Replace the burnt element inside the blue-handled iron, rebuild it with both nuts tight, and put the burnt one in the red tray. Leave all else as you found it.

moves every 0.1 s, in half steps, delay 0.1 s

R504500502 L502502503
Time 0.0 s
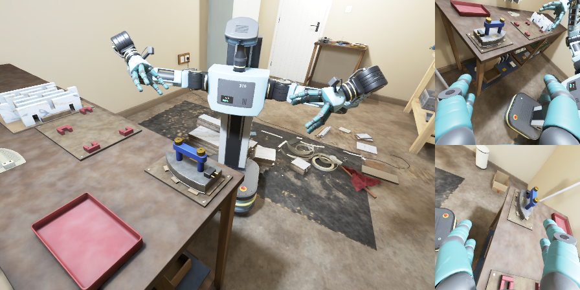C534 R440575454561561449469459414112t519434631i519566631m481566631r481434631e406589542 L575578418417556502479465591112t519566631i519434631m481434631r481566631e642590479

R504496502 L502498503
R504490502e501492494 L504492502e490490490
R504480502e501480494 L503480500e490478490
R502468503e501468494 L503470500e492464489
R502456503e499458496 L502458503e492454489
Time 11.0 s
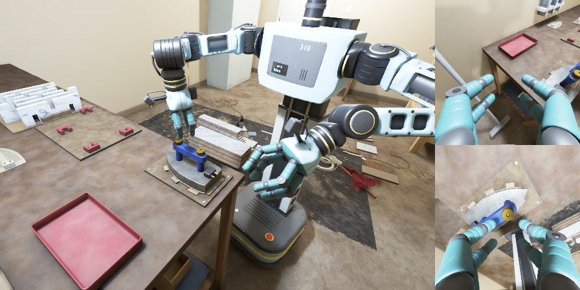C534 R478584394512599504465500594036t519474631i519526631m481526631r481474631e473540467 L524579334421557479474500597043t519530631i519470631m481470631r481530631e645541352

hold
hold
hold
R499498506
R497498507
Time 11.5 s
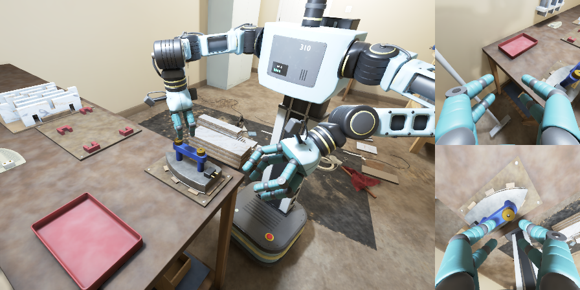C534 R478585394511599504466500594036t519474631i519526631m481526631r481474631e473540467 L524579334421557479474500597043t519530631i519470631m481470631r481530631e644541352

hold
R498498504
hold
hold
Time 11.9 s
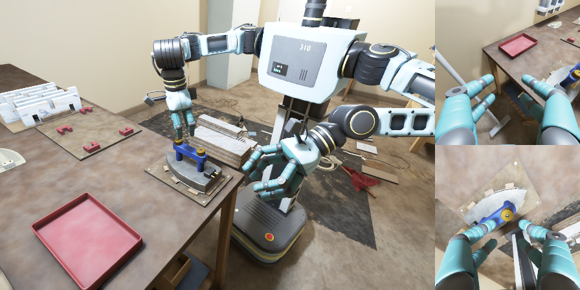C534 R477585394512599504466500594036t519474631i519526631m481526631r481474631e473540468 L524579334421557479474500597043t519530631i519470631m481470631r481530631e644541352

R501500504t500501500i500499500m500499500r500501500
R500506503t500504499i500494499m500494499r500506499
R500516503t500512496i500481494m500481494r500519494
R500528503t500505499i500492498m500492498r500508498
R500534503t500497501i500505501m500505501r500495501
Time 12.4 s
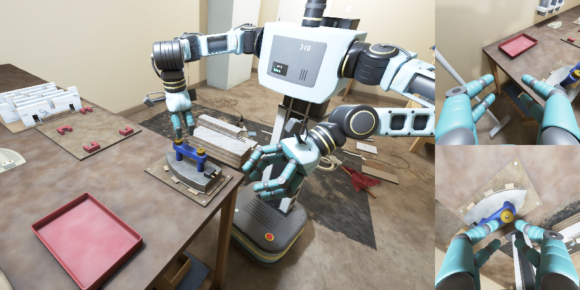C534 R477586394512599504466500594018t519481629i519516629m481516629r481484629e473540468 L524579334421557479474500597043t519530631i519470631m481470631r481530631e644541352

R500534503i500510503r500490503
R500526503
R501516502e502502499
Re500494497
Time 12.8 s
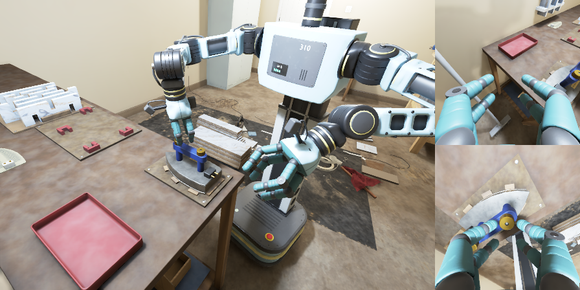C534 R477592394512599504466500594030t519476631i519523631m481523631r481477631e473543468 L524579334421557479474500597043t519530631i519470631m481470631r481530631e644541352

hold
hold
hold
R501500504500498500500t500504500i500495500m500496500r500505500
hold
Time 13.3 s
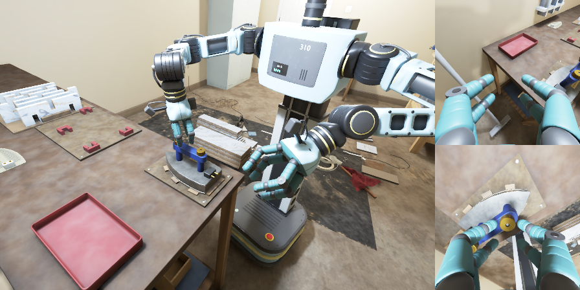C534 R477592394512599504466500594031t519476631i519523631m481524631r481476631e473542468 L524579334421557479474500597043t519530631i519470631m481470631r481530631e644541352

R501500504500496500500t500504500i500495500m500496500r500505500
R501500504498496501500t500504500i500496500m500496500r500505500
R499500506498490501500t500499500i500500499m500496500
R499500506500482500500t500507498i500488496m500490497r500511496
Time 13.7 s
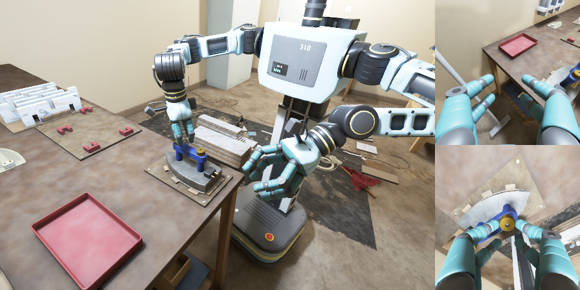C534 R477592394511599504464500593023t519480631i519519631m481520631r481482631e473542468 L524579334421557479474500597043t519530631i519470631m481470631r481530631e644541352

R496498508500456500500t500523490i500466482m500468483r500532482
R494498512500426500500t500535479i500452462m500456464r500544463
R490498514500392500500t500537475i500450456m500462464r500538464
R486498515500370500500t500536477i500452459m500465469r500534469
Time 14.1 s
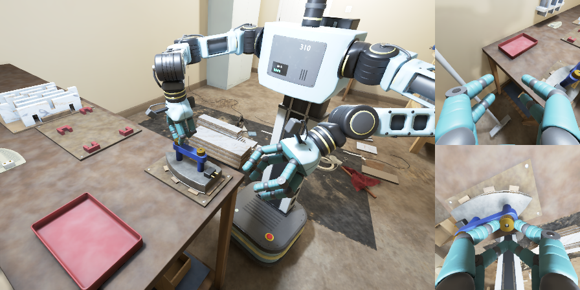C534 R476593395509599507438500578018t519482630i519517630m481506626r481496625e473542468 L524579334421557479474500597043t519530631i519470631m481470631r481530631e644541352

R482496513500358500500t500534479i500452461m500466471r500533471e503488490
R480496510500354500500t500533480i500453462m500467472r500532472e501484494
R479496505500352500500i500453463m500467473r500532473e499480496
R478496501500350500500t500533481
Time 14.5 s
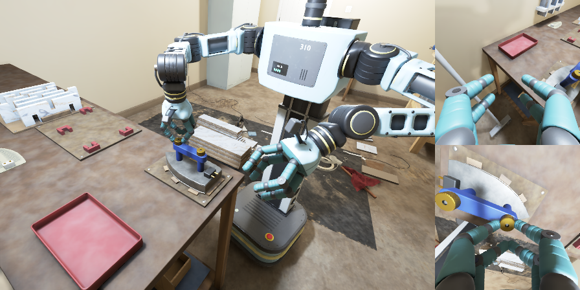C534 R473593397501599512400500506018t519483630i519517630m481506626r481496625e474541467 L525579334421557479474500597043t519530631i519470631m481470631r481530631e644541352

R479496495500350500500
R483496493500352500500t500532481i500454464m500468474r500531474
R486498488500352500500
R490498485500352500500t499531482i500454465m500469475r500531475e496490508
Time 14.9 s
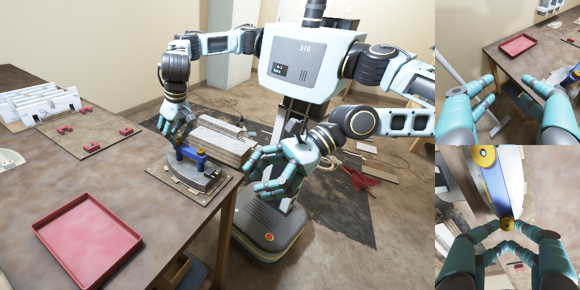C534 R470592395491599508432500427018t519483630i519517630m481506626r481496626e473539468 L524579334421557479474500597043t519530631i519470631m481470631r481530631e645542352

R493496483500350500500e496492508
R498496484500350500500r500530475e495488506
R503498483502350499500i500455466
R507498485502352499500
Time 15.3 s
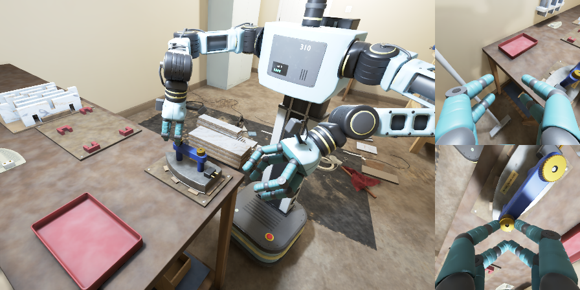C534 R469592392487599498515500401018t518483630i519517630m481506626r481496626e472537469 L525579334421557479474500597043t519530631i519470631m481470631r481530631e645541352

R511496487500352500500
R515496490500352500500
R517496493500350500500e498498504
R518498497500350500500
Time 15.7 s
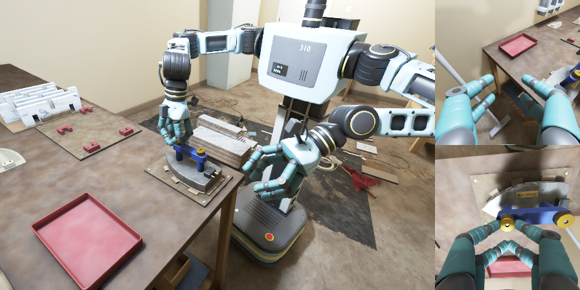C534 R470592389492599490579500439018t518483630i519517630m481506626r481496626e471538471 L525579334421557479474500597043t519530631i519470631m481470631r481530631e645542352

R518496502500352500500
R519496506500352500500
R518498512501352502500
R518498514501350502500t501530483m500469476r500530476e505500489
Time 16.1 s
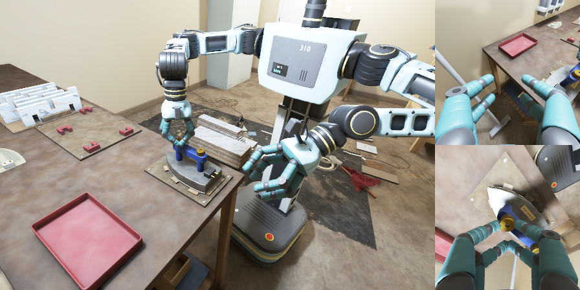C534 R474592388504599488594500534018t518483629i519517630m481506626r481496626e471538472 L525579334421557479474500597043t519530631i519470631m481470631r481530631e645542352

R514496517501350502500e506496491
R511496519500358500500e506496484
R506496515500400500500e505498489
R503496510500448500500
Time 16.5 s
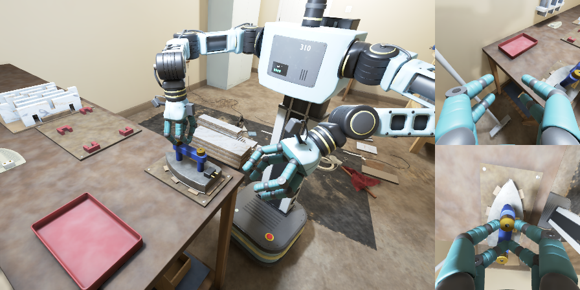C534 R477592390510599495544500590018t519483630i519517630m481506626r481496626e472538470 L525579334421557479474500597043t519530631i519470631m481470631r481530631e644541352

hold
hold
R500498503500500500500
hold
hold
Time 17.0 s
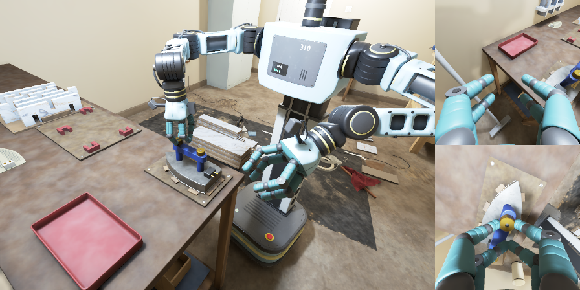C534 R477592391512599497522500597018t519483630i519517630m481506626r481496626e472538470 L524579334421557479474500597043t519530631i519470631m481470631r481530631e644541352

R500496503500506500500t499524489i500463478m500476484r500524484
R498496501498518501500t500509497i500486495m500491495r500509495
R498498497498542501500t500499500i500501500m500501500r500499500
R495498493498568501500t501497500i500503500m500503500r500497500
R491498491500598500500t500496500i500504500m500504500r500496500
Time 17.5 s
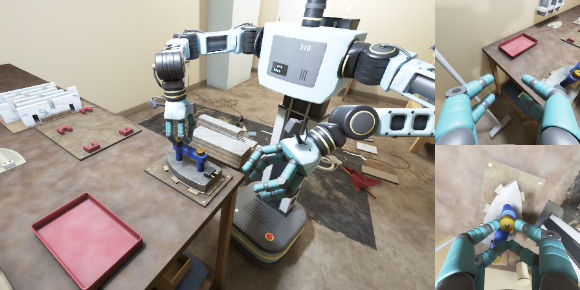C534 R477592391511599496532500595021t519481630i519518631m481507627r481495626e472538470 L524579334421557479474500597043t519530631i519470631m481470631r481530631e644541352

R489498491500620500500e498498504
R487500492500632500500t500499500e498496504
R485500493498636501500i500501500m500508502r500491502e498492504
R483498497498638501500t500499501i500501500m500510503r500488504e500496503
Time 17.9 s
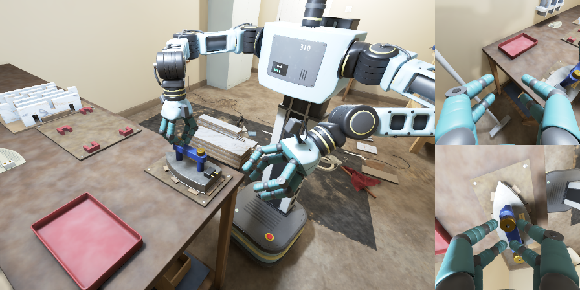C534 R475592389506599490583500556028t519478630i519522631m481511627r481492626e471538471 L524579334421557479474500597043t519530631i519470631m481470631r481530631e644541352

R483498500497638500500i500502500m500510503r500488504e500496503
R482498506499638498500m500507503r500491503e501494494
R481500508499638498500t499499500m500505502
R484498512500640500500
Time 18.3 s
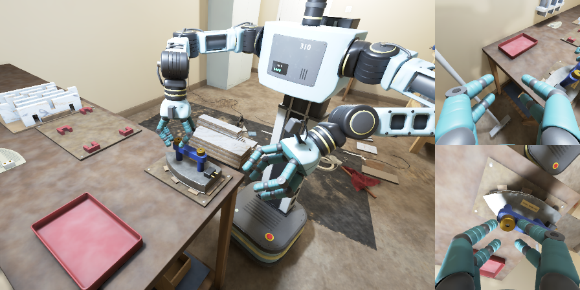C534 R472592388498599488599501488030t519477631i519523631m481520630r481481630e471537472 L524579334421557479474500597043t519530631i519470631m481470631r481530631e644541352

R486498515500640500500r500498500
R490498517498638501500
R492500520498638501500e506502488
R496498522498638501500e505496487
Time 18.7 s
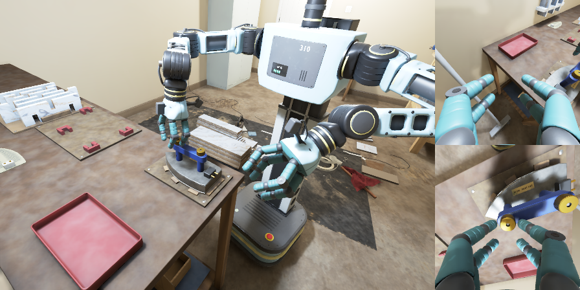C534 R469592390490599493558500419032t518476631i519524631m481523631r481477631e472537470 L524579334421557479474500597043t519530631i519470631m481470631r481530631e644542352

R499498523500638500500
R504500522500638500500
R507498520500638500500
R513500518500638500500
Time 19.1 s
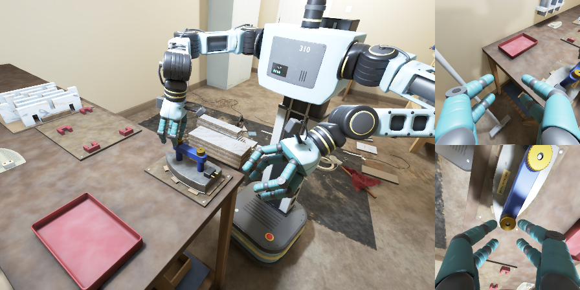C534 R468592394488599504470500405032t518476631i519524631m481523631r481476631e472537469 L524579334421557479474500597043t519530631i519470631m481470631r481530631e644542352

R514498517498640501500e506506491
R518500514498640501500e504504492
R520500510498638501500e504508495
R521500505499638498500e503512498
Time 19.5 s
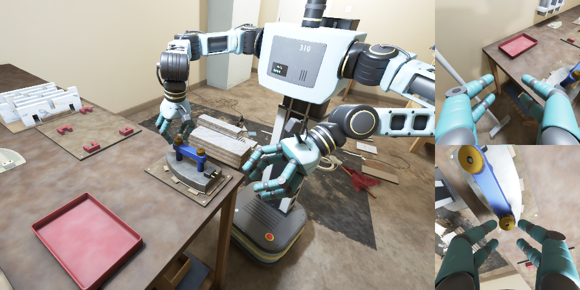C534 R471592396494599511409500458032t518476631i519524631m481524631r481476631e473539467 L524578334421557479474500597043t519530631i519470631m481470631r481530631e644541352

R520498500499638498500e502508499
R519498496500638500500
R518498494500638500500
R516500491500638500500
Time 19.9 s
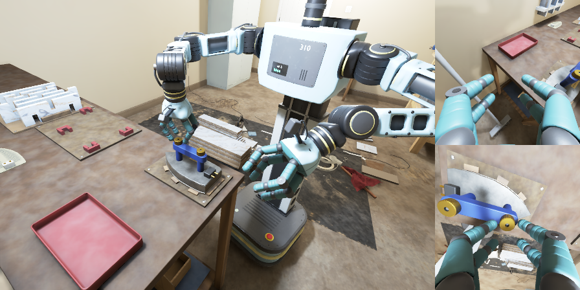C534 R474592396505599511407500538032t518476631i519524631m481524631r481476631e473540467 L524579334421557479474500597043t519530631i519470631m481470631r481530631e644542352

R513500491498632501500
R508500494500592500500
R503498498500548500500
hold
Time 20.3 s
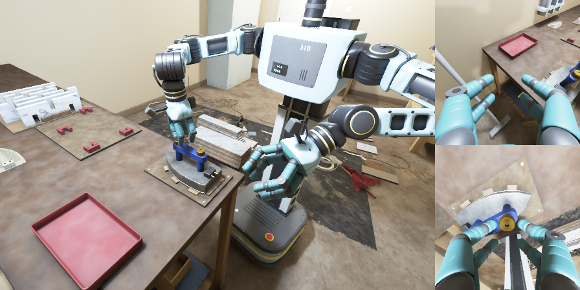C534 R477592394511599505459500591032t518476631i519524631m481524631r481476631e473543468 L524579334421557479474500597043t519530631i519470631m481470631r481530631e644542352

hold
hold
Rt500504500i500495500m500495500r500505500
R502500503
R502500503500496500500t500504500i500495500m500495500
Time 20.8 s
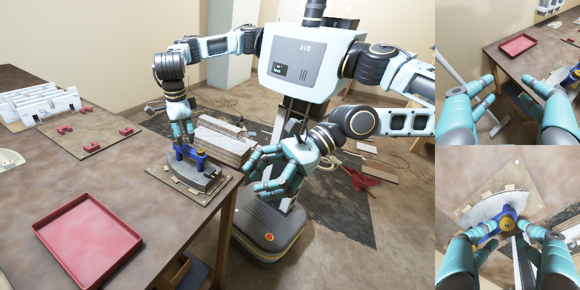C534 R477592394511599504465500594032t518476631i519524631m481523631r481476631e473543468 L524579334421557479474500597043t519530631i519470631m481470631r481530631e644542352

R501500504500490500500i500498500m500499500r500501500
R497500507500462500500t500511496i500483493m500483493r500517493
R495498511500430500500t500526487i500462477m500462477r500537478e503490493
R492498513500398500500t500534479i500453462m500455463r500545464e503484493
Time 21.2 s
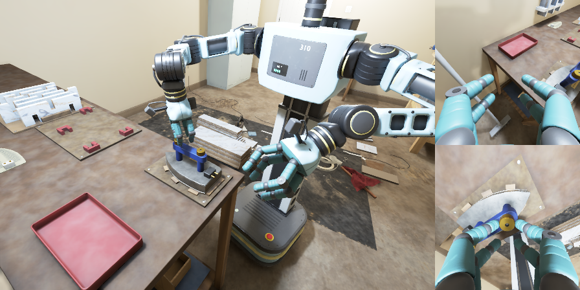C534 R477592394511599505461500592023t518480631i519520631m481518631r481481631e473543468 L524579334421557479474500597043t519530631i519470631m481470631r481530631e644542352

R488498514500378500500i500454464m500467472r500532473
R485496513500366500500t500532481m500468473r500532474
R483496510500362500500t500530484i500455467m500469476r500530477
R480496507500362500500t500529484i500456468m500470477r500530478
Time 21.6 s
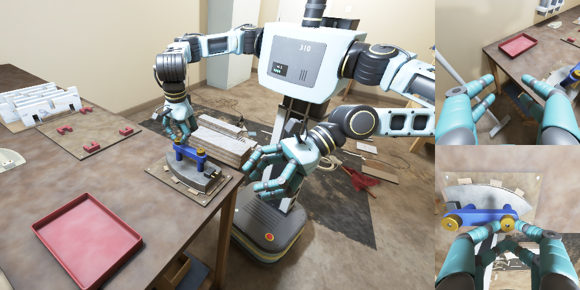C534 R475592396506599510416500554018t518483629i519517630m481504625r481495625e474541467 L524579334421557479474500597043t519530631i519470631m481470631r481530631e644542352

R480496502500362500500t500528485i500457470m500471478r500529479e500488500
R482496498500362500500t500527486i500459472m500473479r500527480e498486501
R484496494500360500500t500526487i500460474m500474481r500526482e498488504
R486496490499360498500t500525488i500461475m500475482r500525483e496490505
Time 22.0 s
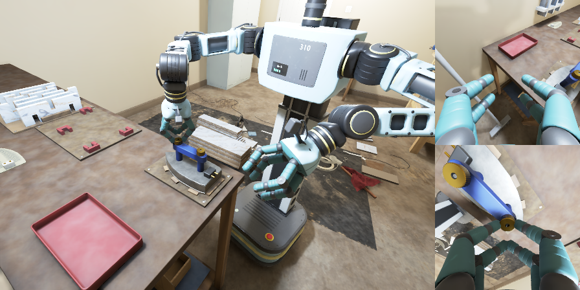C534 R471592396495599512406499465018t518483629i519517630m481504626r481495626e473539467 L524579334421557479474500597043t519530631i519470631m481470631r481530631e644541352

R488496487500360500500i500462477m500476483r500524484e496490505
R492496486500362500500t501524489i500463478m500477484r500523485e496494505
R496496483500362500500i500464478m500478485r500522485e496494505
R500496483502362499500t500523490i500464479r500522486
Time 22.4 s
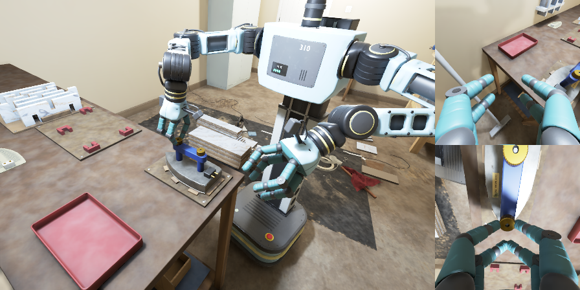C534 R469592394488599504462499407018t518483629i519517630m481504626r481495626e473537468 L524579334421557479474500597043t519530631i519470631m481470631r481530631e644542352

R503496483500362500500t500522490i500465480m500479486r500521487
R508496484500362500500i500466481m500480487r500520488
R511496487500362500500t500521491i500467482m500481488r500519488
R515496490500362500500t499520492i500468483m500482489r500518489e498500504
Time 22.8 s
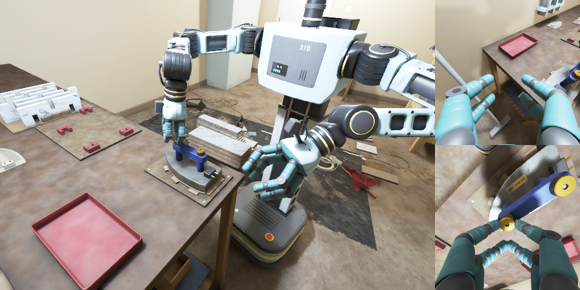C534 R469592390489599495542500409019t519483630i519517630m481505626r481494626e472537470 L524579334421557479474500597043t519530631i519470631m481470631r481530631e645542352

R517496493500362500500e498498504
R519496496500362500500t500519492i500469484m500483490r500517490e499498498
R519498499500360500500t500518492i500471485m500485491r500515491e501502494
R520496503500360500500t500517493i500473486m500486492r500514492e502504499
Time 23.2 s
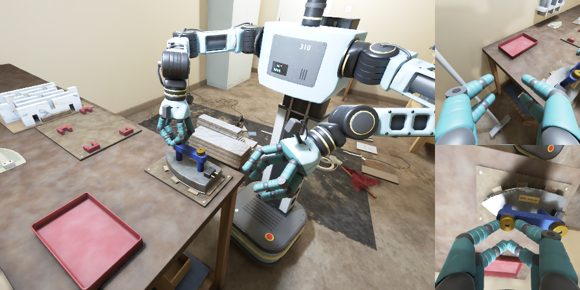C534 R472592388496599488595500469019t518482630i519517630m481505626r481494626e471537472 L524579334421557479474500597043t519530631i519470631m481470631r481530631e645541352

R520496508500360500500i500473487m500487492r500513493e503500493
R518498512500362500500t500516494i500474488m500487493
R516498516501362502500r500512494
R513496518501362502500m500488493
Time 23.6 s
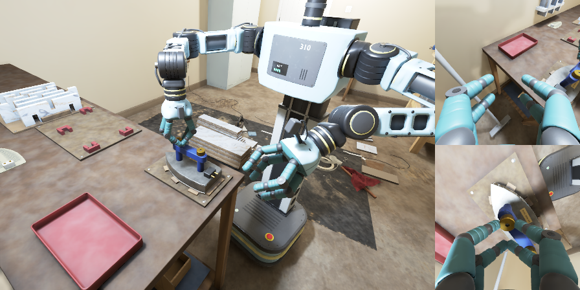C534 R475592388506599489587500550019t519482630i519517630m481505627r481494626e471538471 L524579334421557479474500597043t519530631i519470631m481470631r481530631e645541352

R511496519500368500500t500515494i500475488r500511494
R506496515500406500500i500476489m500489494
Rt500514495r500510495
hold
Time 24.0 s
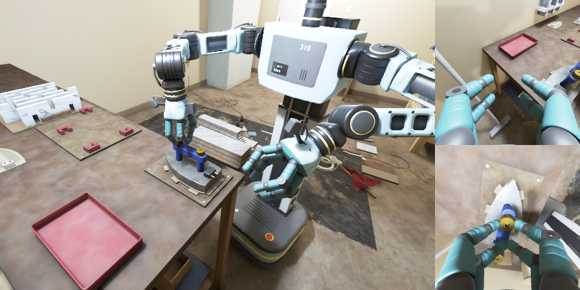C534 R477592391512599497529500596019t519482630i519518630m481505627r481494627e472539470 L524579334421557479474500597043t519530631i519470631m481470631r481530631e645541352

hold
Ri501477490m500490495
Rt500511496i501483493m500493496r500507496
R501498502498506501500t500504499i500494498m500497499r500502499
R500498500498516501500t500499500i500501500m500501500r500499500
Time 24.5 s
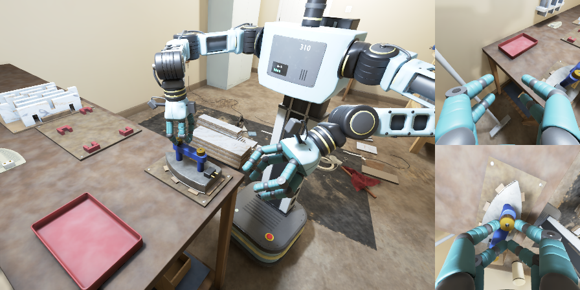C534 R477592391512599497523500597020t519482630i519518631m481506627r481494627e472539470 L524579334421557479474500597043t519530631i519470631m481470631r481530631e644541352

R498498497500542500500t500497500i500503500m500503500r500497500e500494500
R495498493500568500500t500495500i500504500m500505500r500495500
R491498491500598500500t500494500i500505500m500512502r500489502
R490498490498620501500t500496500i500503500m500513503r500488503
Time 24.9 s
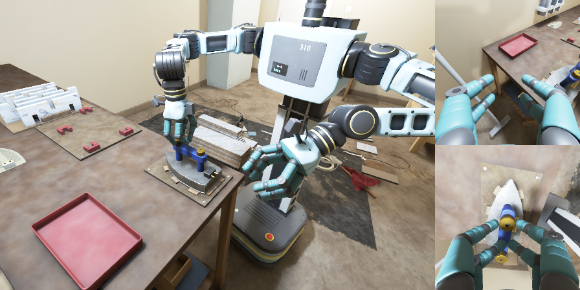C534 R477592390510599494548500588028t519478630i519522631m481509627r481490627e472538470 L524579334421557479474500597043t519530631i519470631m481470631r481530631e644541352

R486498490498632501500t500500501m500511503r500489503e497496507
R485498493499638498500m500507502e498494501
R482498498499638498500t500501500m500505501r500496501e499494498
R481500501499638498500m500503501e500496497
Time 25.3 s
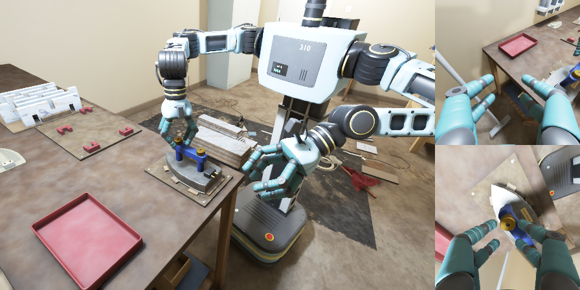C534 R474592388504599489592501538032t519476631i519524631m481521630r481479630e471538471 L524579334421557479474500597043t519530631i519470631m481470631r481530631e644541352

R482500506500638500500r500498501
R483498507500638500500
R485498513500638500500
R486498515498638501500e504498492
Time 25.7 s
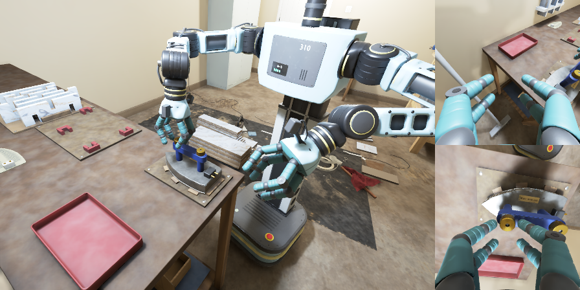C534 R471592389494599490586500449032t519476631i519524631m481524631r481476631e471537471 L524579334421557479474500597043t519530631i519470631m481470631r481530631e644541352

R488500518498638501500e505498489
R492500520498640501500e505494487
R496500522500640500500
R501498522500638500500
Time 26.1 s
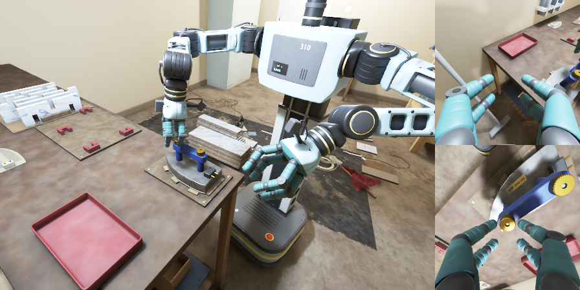C534 R469592391488599496531500405032t519476631i519524631m481524631r481476631e472537470 L524579334421557479474500597043t519530631i519470631m481470631r481530631e644541352

R505498521500638500500
R508498521500638500500
R511498519498638501500e506506491
R514500517498638501500e504502492
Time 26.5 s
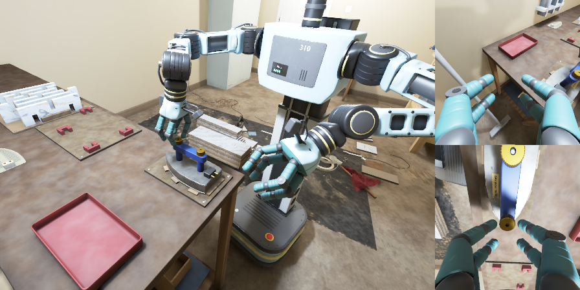C534 R469592395490599507442500419032t519476631i519524631m481524631r481476631e473538468 L524579334421557479474500597043t519530631i519470631m481470631r481530631e644542352

R517500513500638500500
R519500509500638500500
R521498505499638498500
R521498502498638501500
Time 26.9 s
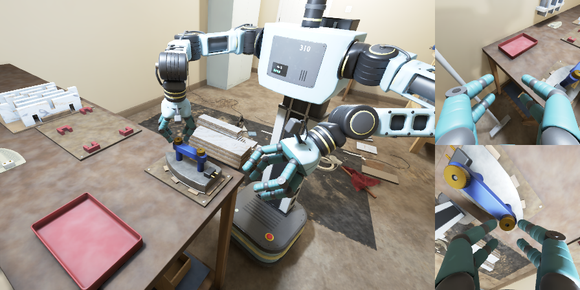C534 R472592397498599512401500487032t519476631i519524631m481524631r481476631e473539467 L524579334421557479474500597043t519530631i519470631m481470631r481530631e644542352

R519498499498640501500e500506500
R517500496500638500500
R515498490499638498500
R513500488499630498500
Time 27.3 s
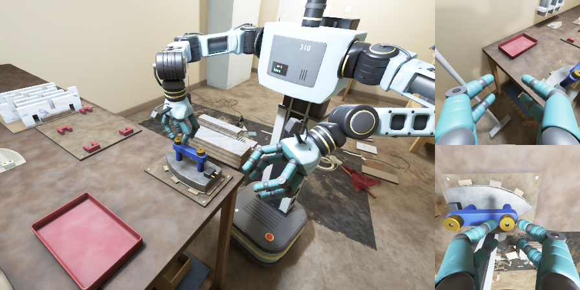C534 R476592396507599509424500564032t519476631i519524631m481524631r481476631e473540467 L524579334421557479474500597043t519530631i519470631m481470631r481530631e644541352

R509500491500594500500
hold
hold
hold
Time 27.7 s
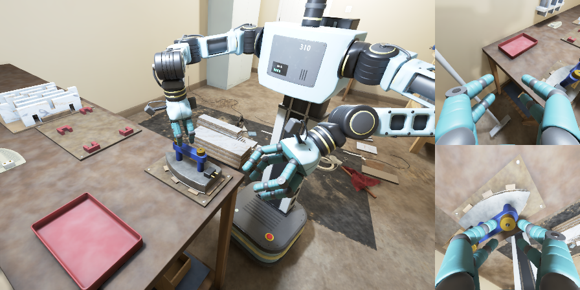C534 R477592394511599504464500593032t519476631i519524631m481524631r481476631e473542468 L524579334421557479474500597043t519530631i519470631m481470631r481530631e644541352

hold
R501500504t500504500i500495500m500495500r500505500
R501500504500498500500
R501500504500496500500t500504500m500495500r500505500
R499498506500490500500m500499500r500502500
R499498508500462500500t500511496i500482493m500482493r500518493
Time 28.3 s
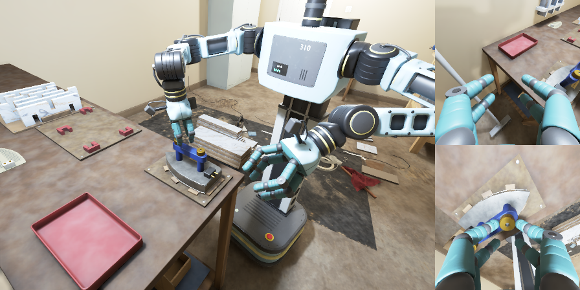C534 R477592394511599504464500593024t519480631i519520631m481520631r481480631e473542468 L524579334421557479474500597043t519530631i519470631m481470631r481530631e644541352

R495498511500430500500t500526487i500462477m500462477r500538477e503490493
R490498514500398500500t500537476i500451458m500452458r500547458e503488490
R488498514500378500500t500533479i500453462m500466470r500534470e503484490
R485498513500366500500t499531482i500455466m500469475r500531475
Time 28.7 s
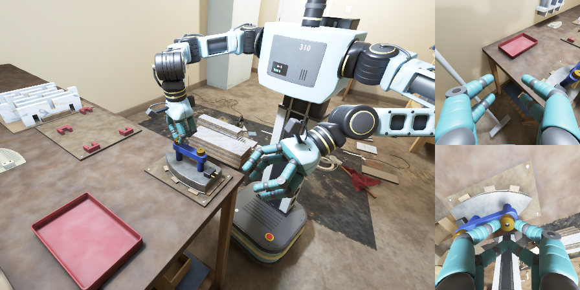C534 R476592395509599508435500576018t519483629i519517630m481505625r481495625e473541468 L524579334421557479474500597043t519530631i519470631m481470631r481530631e644541352

R483496510500362500500t499530484i500456468m500470477r500530477
R480496507500362500500t500529485i500457470m500471478r500529478
R480496502500362500500t500528485i500458471m500472479r500528479
R482496498499362498500t500527486i500459472m500473480r500527480e498488501
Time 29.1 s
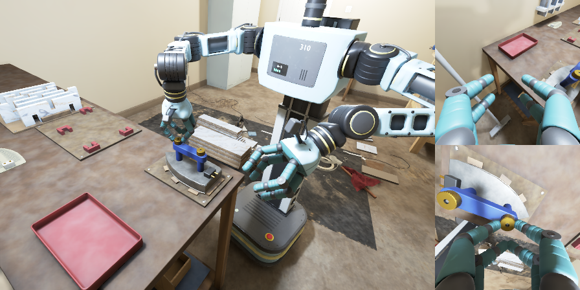C534 R474592397502599512401500516018t518483629i519517630m481505626r481495626e474540467 L524579334421557479474500597043t519530631i519470631m481470631r481530631e644541352

R484498494499362498500t500526487i500461475m500475482r500525482e497484502
R486498490500362500500t500525488i500462476m500475483r500525483
R489496488500360500500m500476483r500524483
R492496486500360500500i500462477m500476484r500524484
